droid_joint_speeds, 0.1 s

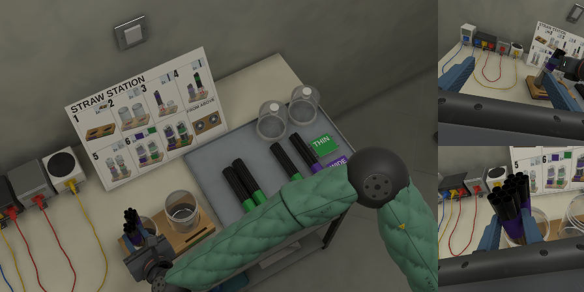R joints 124 3 -125 101 -132 67 118, 851 176 186, 91 -1 -42, -1 -100 0, 33. L joints 36 97 -35 139 10 -34 -89, 656 419 244, 97 -19 -12, -18 -98 8, 110. Torso joints 463. Base. Camera 379 234 1407, 39 -27 -88, -59 -81 -2

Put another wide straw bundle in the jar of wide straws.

[-0.03, -0.01, 0.00, -0.01, -0.02, 0.01, 0.02, 0.81, 0.00, 0.00, 0.00, 0.00, 0.00, 0.00, 0.00, 0.00, -0.001, 0.000, 0.000, 0.00]
